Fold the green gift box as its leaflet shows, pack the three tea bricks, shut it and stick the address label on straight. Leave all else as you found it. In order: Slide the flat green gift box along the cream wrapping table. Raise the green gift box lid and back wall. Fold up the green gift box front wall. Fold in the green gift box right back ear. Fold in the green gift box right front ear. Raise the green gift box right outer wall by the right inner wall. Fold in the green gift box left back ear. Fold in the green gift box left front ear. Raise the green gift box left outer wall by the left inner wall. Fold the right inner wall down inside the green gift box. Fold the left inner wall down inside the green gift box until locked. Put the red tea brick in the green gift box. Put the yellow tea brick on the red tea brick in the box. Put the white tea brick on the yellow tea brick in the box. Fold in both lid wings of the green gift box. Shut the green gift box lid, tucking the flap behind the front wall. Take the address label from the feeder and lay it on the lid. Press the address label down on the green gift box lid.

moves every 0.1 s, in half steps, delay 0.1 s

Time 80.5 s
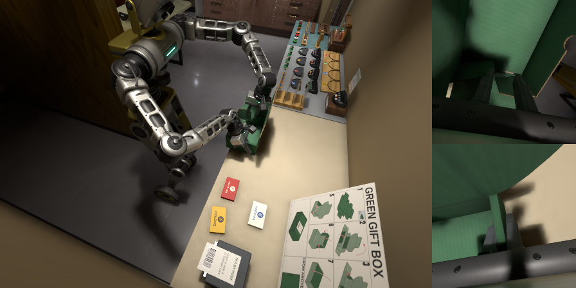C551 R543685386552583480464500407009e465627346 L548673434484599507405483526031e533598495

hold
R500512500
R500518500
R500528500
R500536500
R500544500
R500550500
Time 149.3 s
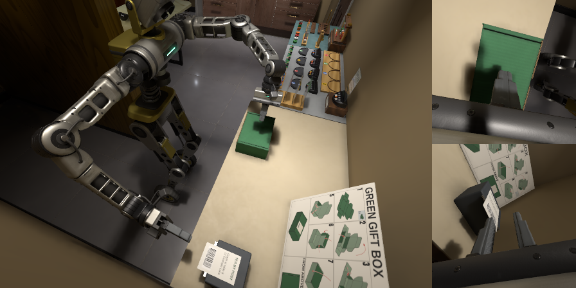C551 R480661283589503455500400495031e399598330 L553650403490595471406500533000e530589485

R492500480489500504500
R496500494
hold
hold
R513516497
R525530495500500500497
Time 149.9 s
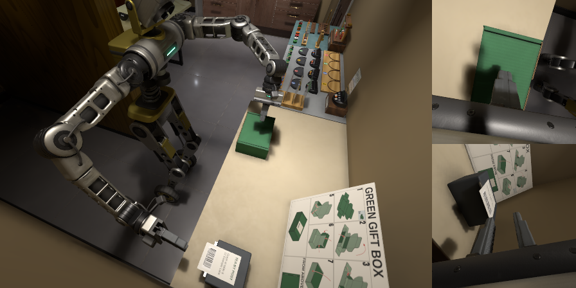C551 R479661281589502455502400500031e401600330 L553650403490595471406500534000e530589485

R539542493501500498497
R547544490500500500497
R546530489
R539510486
R529500488
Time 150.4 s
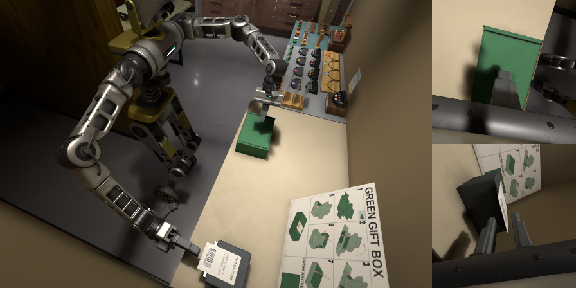C551 R489670278589502455502400500025e408610329 L553650403490595471406501533000e530589485

R520498492
R510500498
R503500499
hold
R500500500500500500475
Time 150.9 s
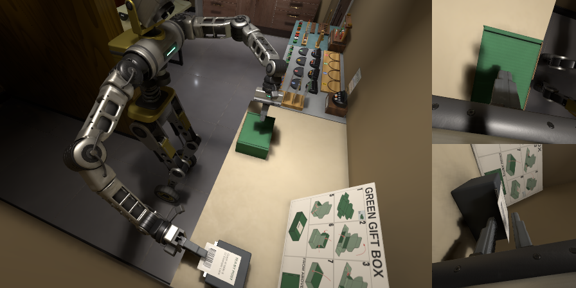C551 R494670276589502455502400500025e411612329 L553650403490595471406501533000e530589485

hold
hold
hold
hold
hold
R492494503
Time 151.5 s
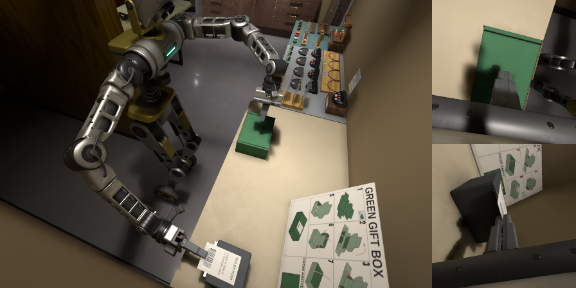C551 R494670276589502455502400500000e411612329 L553650403490595471406501533000e530589485

R483482507
R470468512
R466458514
R467458517
R474460525
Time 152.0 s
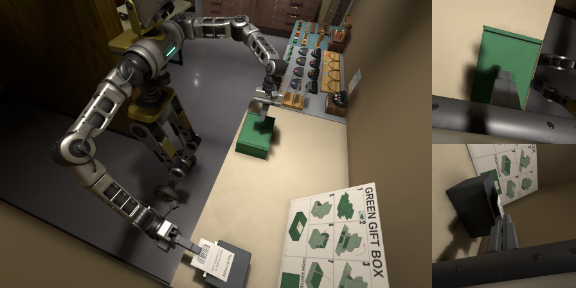C551 R487663279589502455502400500000e403602329 L553650403490595471406500533000e530589485

R494472546
R517486569
R532494583
R540498590
R543500593
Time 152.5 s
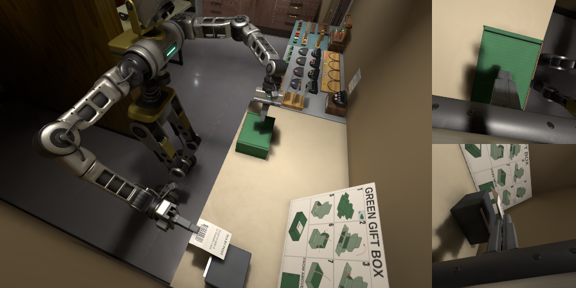C551 R489658293589502455502400500000e400598330 L553650403490595471406500533000e530589485

R542500595501498498500
R542500595
R542500595500498500500
R542500595
R541500592
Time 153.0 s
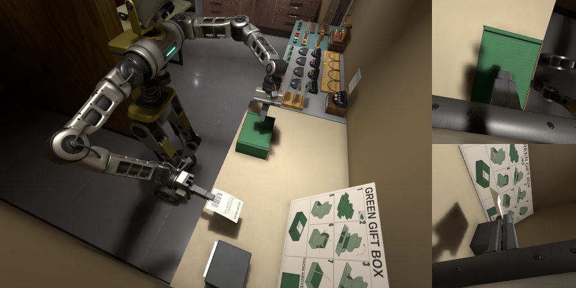C551 R502658322590502456502400499000e406606329 L553650403490595471406500533000e530589485

R541500592500498500500e546544498
R542500595
R542498595
R540500594500498500500
R541500592
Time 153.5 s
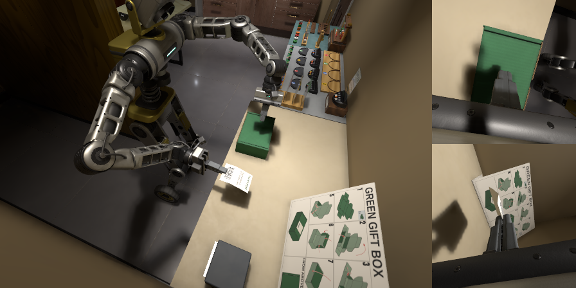C551 R514657347590502457502400499000e420620330 L553650403490595471406501533000e530589485

R542500595
R542500595e574560535
R540500594e576554541
R541500592
R541500592500498500500
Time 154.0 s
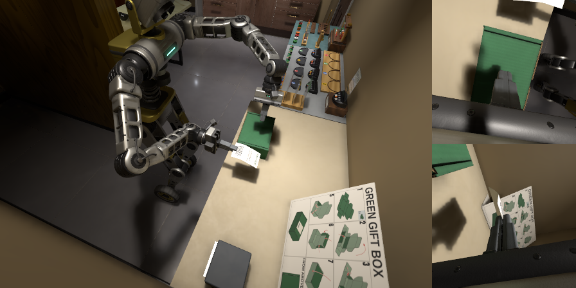C551 R524657371590502457502400499000e436634337 L553650403490595471406501533000e530589485

R540502594
R540506594e569542568
R541514592500498500500e564536573
R538518589e554532574
R529516571
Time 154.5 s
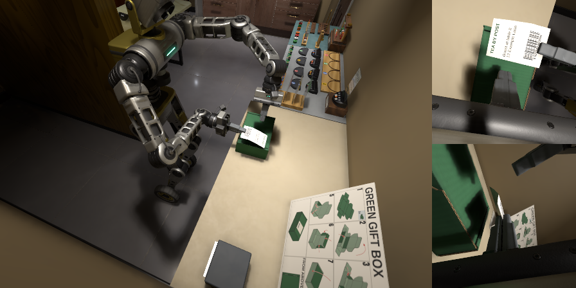C551 R537659398591502458502400499000e458648359 L553650403490595471406500533000e530589485

R520512550
R511506523
R504502506
hold
hold
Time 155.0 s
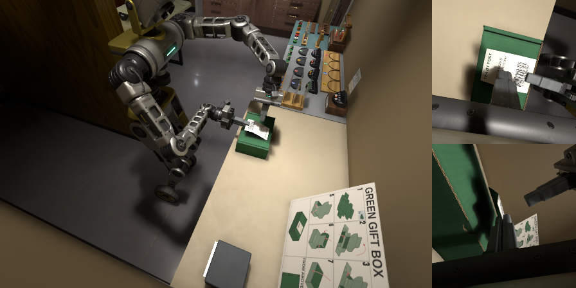C551 R541662407591502458502400500000e461651365 L553650403490595471406501533000e530589485

R499504502 L500508500
R500510504 L500518500
R500518504502498505500 L498532499
R499524502502498510500 L497540501
R499522502504500513500 L496546500
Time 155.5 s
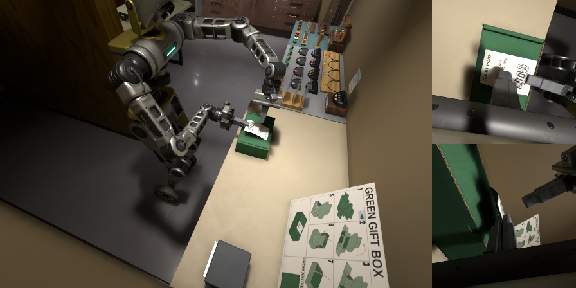C551 R541664408591504459504400499000e461651366 L552655403490595471406500533000e530592485

R500516500504500513500 L496546500
R500506500503500508500 L498542499
R500502500 L498538499
L497534501
L500526500e498510499
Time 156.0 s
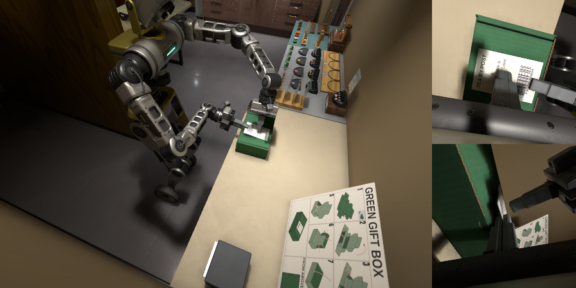C551 R541667408590512459512401496000e461652366 L551667403490595471406500534000e530599484

Re503496499 L502518501e498504495
L502514501
hold
hold
hold
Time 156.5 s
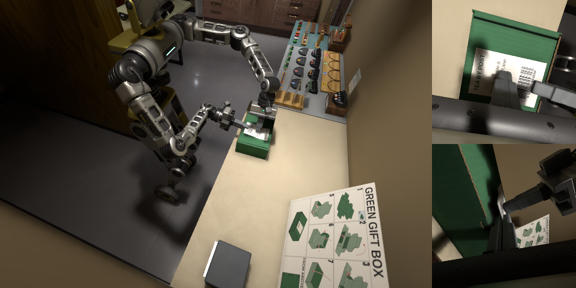C551 R541668408590513459513401496000e461651366 L551669403490595471406500534000e530599484

R500492500499500497510
R498488499
R489490504
R474498507
R460496504 L501504498
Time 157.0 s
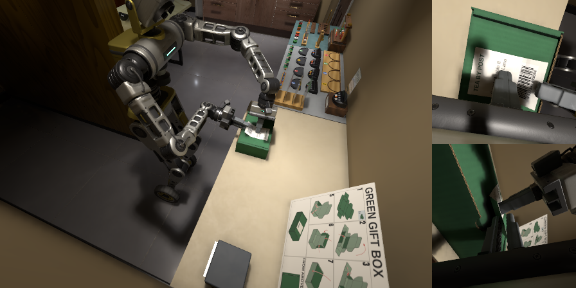C551 R540666409591512459511401496010e461651366 L551670403490595471406500533000e530599483

R449492494 L501502498
R446486464 L501496498
R451476433e460474433 L501488498499500497513
R460472415e455460421 L498480499498500495500
R472472414e453454425 L496478503498500495527
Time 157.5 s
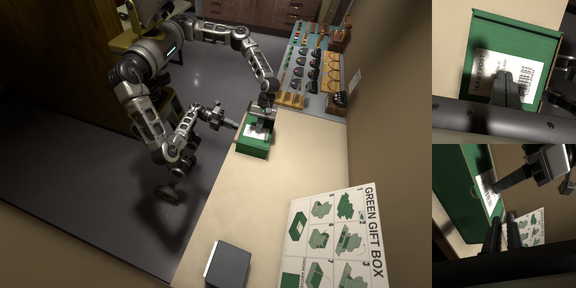C551 R527662402591512459512401496010e453650357 L551669403491595471406501534013e530599484

R484478429e459458444 L495486502
R492486449 L495492502498500499525
R497494474 L494498504
L494500504500500500504
L495506502
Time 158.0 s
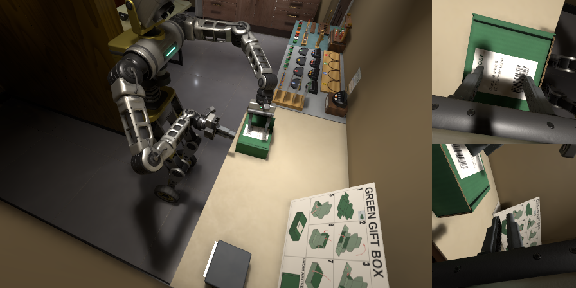C551 R522657386591512459512401496010e443640343 L550666404493595470406504533069e531596487

L497512501
R500500500 L500518500
L500520500
L500518500
L500514500
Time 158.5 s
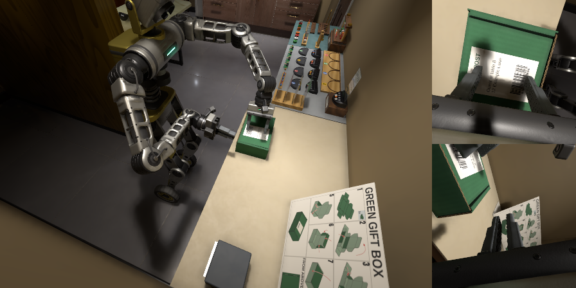C551 R522657386591512459511401496010e443640343 L549670404493595470406504533069e531598486

hold
L500506500
L500496500
L499482502
L499458511e504468515
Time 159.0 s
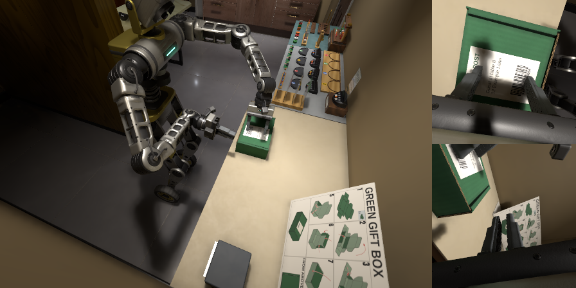C551 R522657386591512459511401496010e443640343 L549670404493595470406504534069e531597487

R500498500 L499442524e505456530
L500434545e507452548
L497432559
L497432568
L498434566
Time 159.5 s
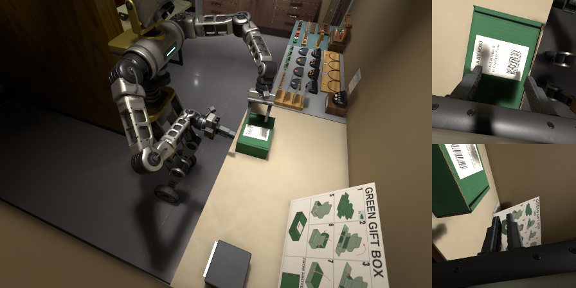C551 R522657386591512459511401496010e443640343 L549653415494595470406504533069e532585501

L498448553
L498464535
L498484517
L500494504
hold
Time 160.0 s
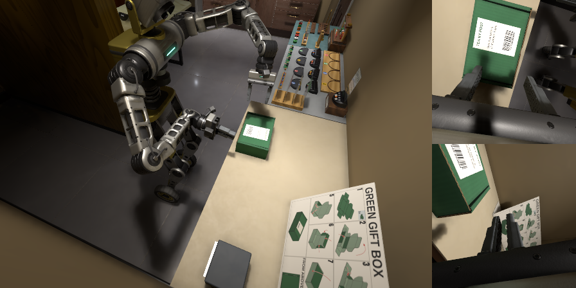C551 R522657386591512459511401496010e443640343 L549643425494595470406504533069e532581510

hold
hold
hold
hold
hold
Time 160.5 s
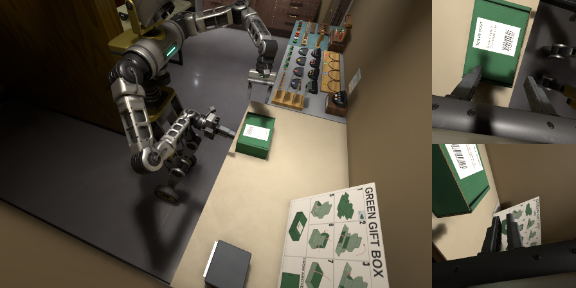C551 R522657386591512459511401496010e443640343 L549643425493595470406504533069e532581510

hold
hold
hold
hold
hold
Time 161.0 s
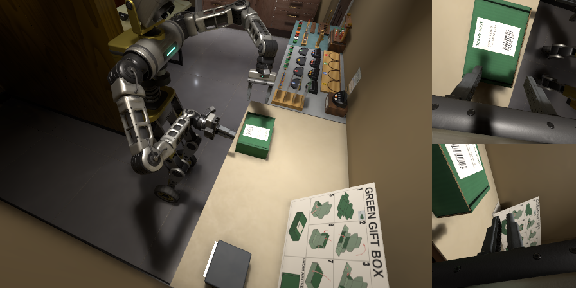C551 R522657386591512459511401496010e443640343 L549643425493595470406504533069e532581510

done
